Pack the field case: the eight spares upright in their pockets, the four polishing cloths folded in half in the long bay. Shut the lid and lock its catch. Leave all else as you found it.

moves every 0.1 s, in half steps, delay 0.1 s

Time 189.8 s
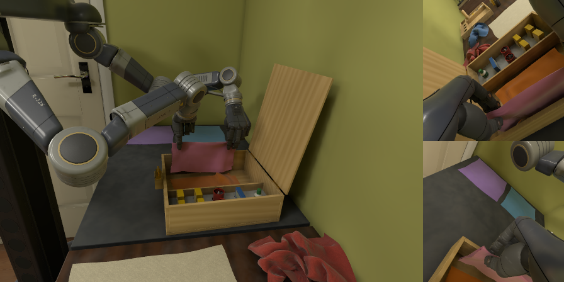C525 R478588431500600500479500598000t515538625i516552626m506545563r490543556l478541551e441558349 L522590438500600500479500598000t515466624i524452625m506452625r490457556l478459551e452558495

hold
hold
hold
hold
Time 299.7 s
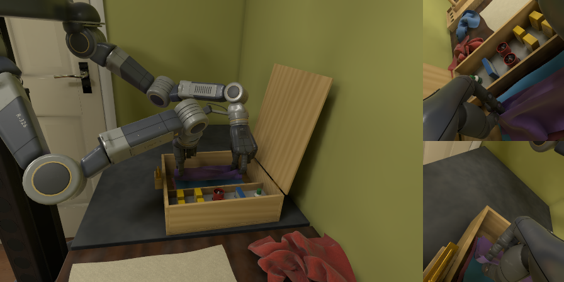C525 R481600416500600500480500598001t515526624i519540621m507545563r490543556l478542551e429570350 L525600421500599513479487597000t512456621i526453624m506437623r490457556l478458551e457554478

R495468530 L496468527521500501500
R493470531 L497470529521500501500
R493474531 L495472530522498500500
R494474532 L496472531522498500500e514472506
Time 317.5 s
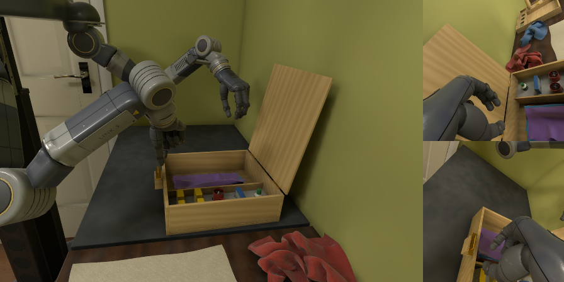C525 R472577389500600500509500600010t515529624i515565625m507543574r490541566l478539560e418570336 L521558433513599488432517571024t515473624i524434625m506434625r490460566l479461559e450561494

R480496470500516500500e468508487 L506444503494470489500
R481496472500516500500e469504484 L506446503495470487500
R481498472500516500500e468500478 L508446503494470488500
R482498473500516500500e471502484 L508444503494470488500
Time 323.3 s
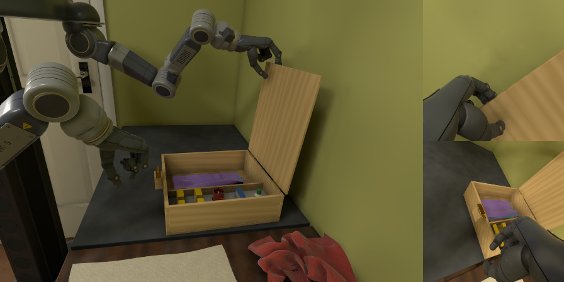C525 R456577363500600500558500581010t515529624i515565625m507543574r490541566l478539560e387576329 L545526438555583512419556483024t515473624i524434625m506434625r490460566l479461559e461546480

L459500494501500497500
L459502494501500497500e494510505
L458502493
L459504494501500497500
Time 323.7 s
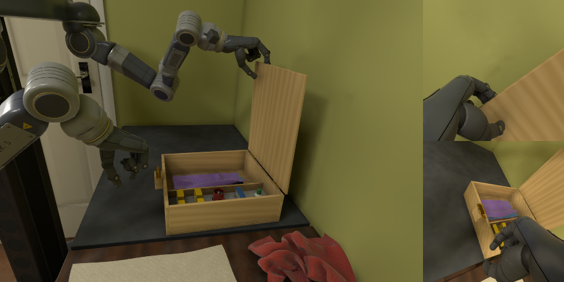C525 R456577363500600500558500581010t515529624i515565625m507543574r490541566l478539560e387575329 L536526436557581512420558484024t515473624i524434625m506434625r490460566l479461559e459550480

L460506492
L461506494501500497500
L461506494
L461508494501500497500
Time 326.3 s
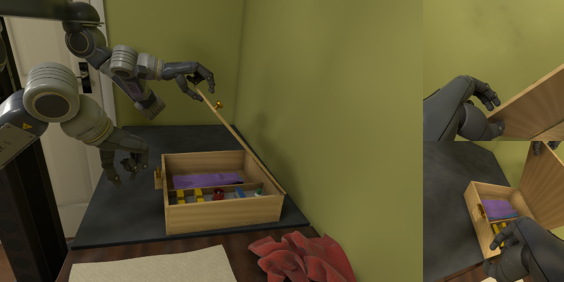C525 R456577363500600500558500581010t515529624i515565625m507543574r490541566l478539560e387575329 L497544428565574514427567485024t515473624i524434625m506434625r490460566l479461559e444569480

L462534493501500497500e443542491
L463538494503500496500t500499500
L464538496
L467538497500500496500
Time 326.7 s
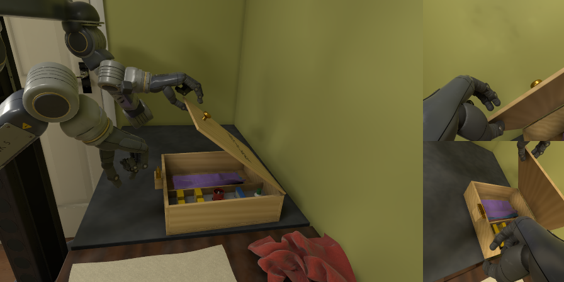C525 R456577363500600500558500581010t515529624i515565625m507543574r490541566l478539560e387575329 L489552426567572514429569486024t515473624i524434625m506434625r490460566l479461559e433578478

L469540496
L470544495501498497500t500498500
L473544496501498497500
L474544498500500496500t500497500
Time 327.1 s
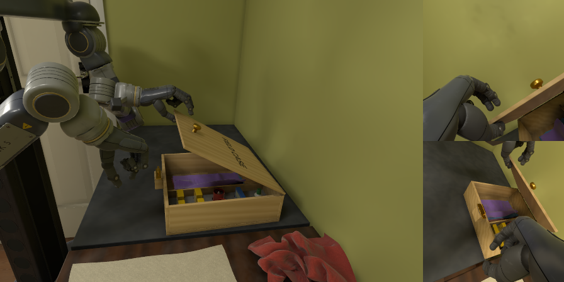C525 R456577363500600500558500581010t515529624i515565625m507543574r490541566l478539560e387575329 L482561425569571515431571485025t515474624i524434625m506434625r490460566l479461559e423583481

L474544498e456516514
L477546499501500497500e457514513
L478546498503500496500
L481548499503500496500
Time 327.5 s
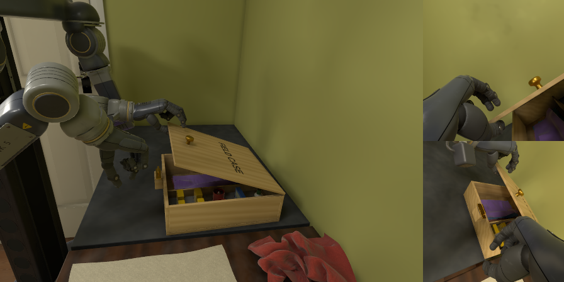C525 R456577363500600500558500581010t515529624i515565625m507543574r490541566l478539560e387575329 L477571424571568515433573486023t515472624i524434625m506434625r490460566l479461559e413587484

L484548499500500496500
L484548499e455506508
L486548498501500497500e481500512
R499500503 L490538498501500497500e502498512
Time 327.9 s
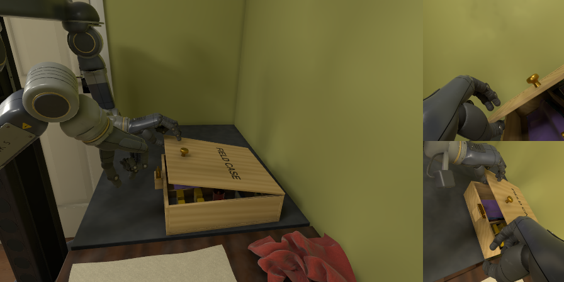C525 R456577363500600500558500581010t515529624i515565625m507543574r490541566l478539560e387575329 L474582423573566516435575486023t515472624i524434625m506434625r490460566l479461559e401589485

L494526501t500499500e510498511
L495514503500500500500e507500505
hold
Lt500499500
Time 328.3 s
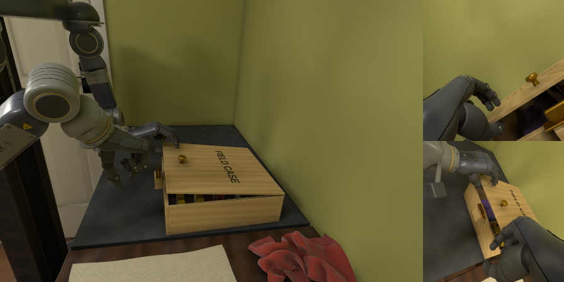C525 R456577363500600500558500581010t515529624i515565625m507543574r490541566l478539560e387575329 L473587423574565516436576487024t515472625i524434625m506434625r490460566l479461559e402588487

hold
hold
L498502501t500499499
L498504501
L496506502
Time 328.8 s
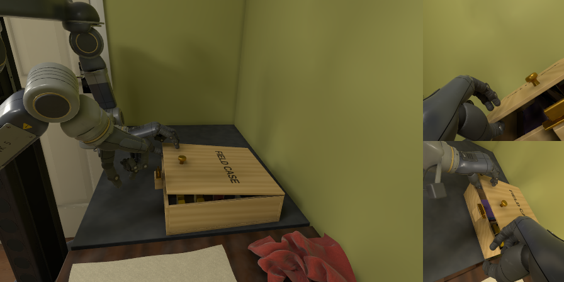C525 R456577363500600500558500581010t515529624i515565625m507543574r490541566l478539560e387575329 L473588423574565516436576487024t515473624i524434625m506434625r490460566l479461559e402588487

L496508502499500498500
L496510502
L495508503501500497500
L492506502
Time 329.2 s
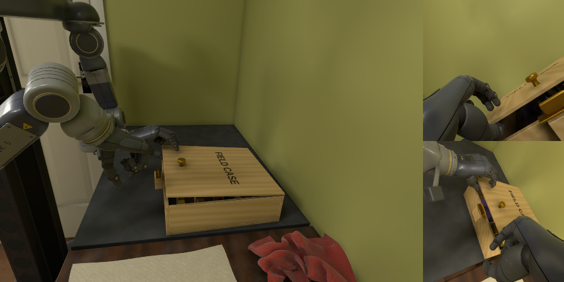C525 R456577363500600500558500581010t515529624i515565625m507543574r490541566l478539560e387575329 L472590423575565516437576487025t515473624i524434625m506434625r490460566l479461559e403588488

L491506500t500498500
L490504498
L488500499
L487498500
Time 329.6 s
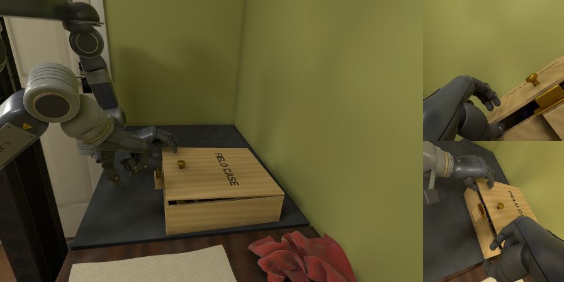C525 R456577363500600500558500581010t515529624i515565625m507543574r490541566l478539560e387576329 L471591422575564516437577487024t515473624i524434625m506434625r490460566l479461559e404588488

L487498500
L488500499
L487500498
L486500498
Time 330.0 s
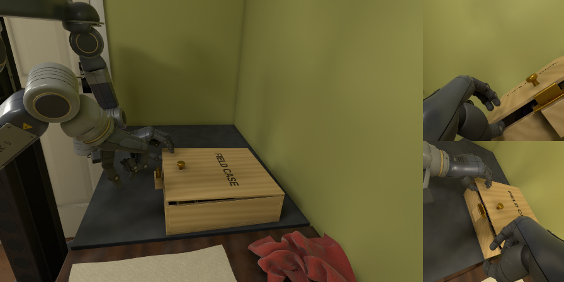C525 R456577363500600500558500581010t515529624i515565625m507543574r490541566l478539560e387576329 L468591422575564516437577487024t515473624i524434625m506434625r490460566l479461559e404588488

L487502500
L488504499t500499500
L491506500
L491506500
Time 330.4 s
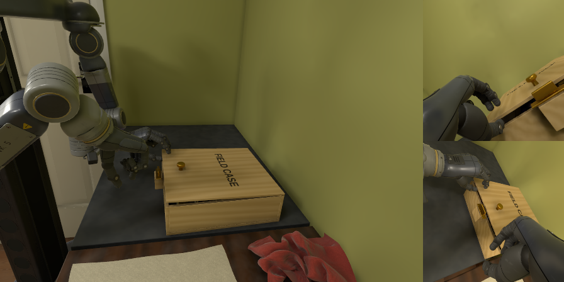C525 R456577363500600500558500581010t515529624i515565625m507543574r490541566l478539560e387575329 L466592421575564516437577487021t515470624i524434625m506434625r490460566l479461559e404588488

L494508501t500503501
L494510501
L496510500
L496510500t500501500
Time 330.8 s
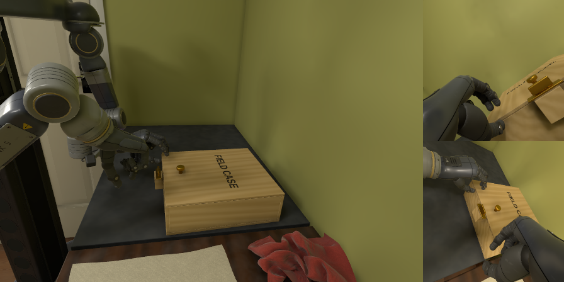C525 R456577363500600500558500581010t515529624i515565625m507543574r490541566l478539560e387576329 L465594421575564516437577487023t515472625i524434625m506434625r490460566l479461559e404588488

L496510502
L496508502
L499504503
L498502501
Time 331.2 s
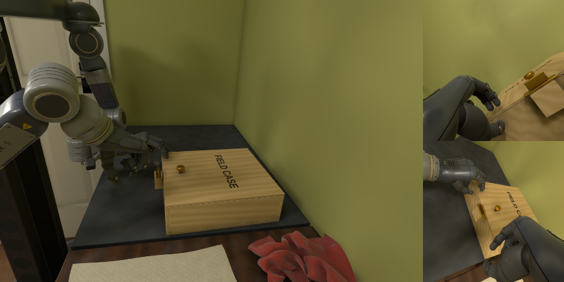C525 R456577363500600500558500581010t515529624i515565625m507543574r490541566l478539560e387575329 L464596421575564516437577487024t515473625i524434625m506434625r490460566l479461559e404588488

hold
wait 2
Rt500499500i500502501m499500501
Rt500491502i500512503m499501512
Rt500476502i502525502m498511532
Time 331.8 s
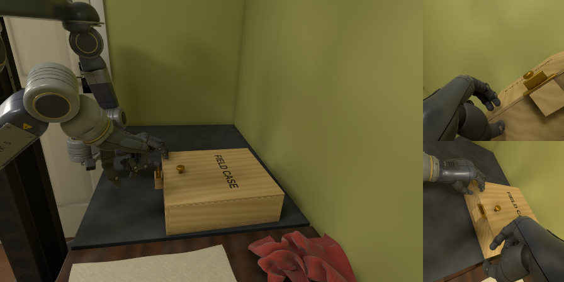C525 R456577363500600500558500581011t515528624i515566626m506543575r490541566l478539560e387575329 L464596421575564516437577487024t515473625i524434625m506434625r490460566l479461559e404588488

Rt500465500i505534499m498540547
Rt501468497i505528497m500559538
Ri507517497m502547519
Rm502528503
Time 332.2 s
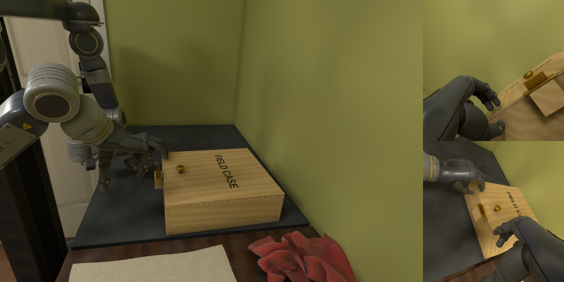C525 R456577363500600500558500581087t515493624i520602625m505588625r490541566l478539560e387575329 L464596421575564516437577487024t515473625i524434625m506434625r490460566l479461559e404588488

Ri503503499m501511499
Rm500506500
R500498504500502500500t500507501i500490501m500489500
R501498511500506500500t500516501i500485501
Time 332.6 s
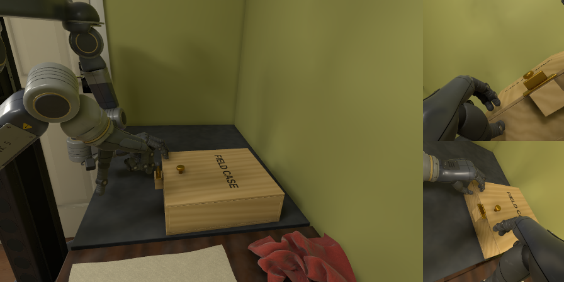C525 R456577363500600500558500581096t515488623i524606624m506606625r490541566l478539560e387575329 L464596421575564516437577487024t515473625i524434625m506434625r490460566l479461559e404588488

R503498519500510500500i500486501 L499500503
R504500525500514500500t499512500i500489500m500488500
R504500529499516498500t499512500i500489500m500488500 L499500503
R505500531499518498500t500514500i500489500m500488500
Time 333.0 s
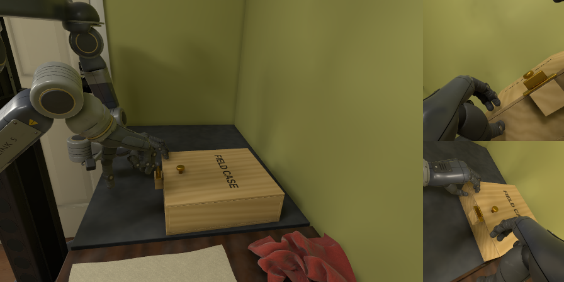C525 R457577367500600500565500576067t515505624i524588626m506589625r490541566l478539560e388576330 L465596421575564516437577487024t515473625i524434625m506434625r490460566l479461559e404588488

R505498531500518500500t500513500i500489500m500488500
R504500529500518500500t500510500i500488500m500488500 L498500501
R507500530500518500500t500509500i500488500m500488500
R507500530500518500500t500509500i500494500m500495500 L499500503
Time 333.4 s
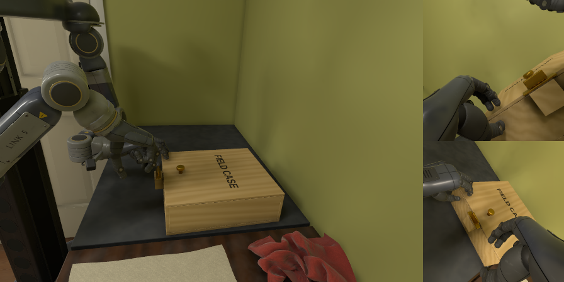C525 R459578374500600500575500566038t515520624i524573626m506573626r490541566l478539560e389578334 L465597421575564516437577487024t515473625i524434625m506434625r490460566l479461559e404588488

R505498531499518498500t500503500i500494500m500495500 L499502503
R504500529500518500500t500503500m500496500
R506500529500518500500i500497499m500498499 L498500501
R506500529500516500500t501508499i500496499m500496499r500500498l500500499
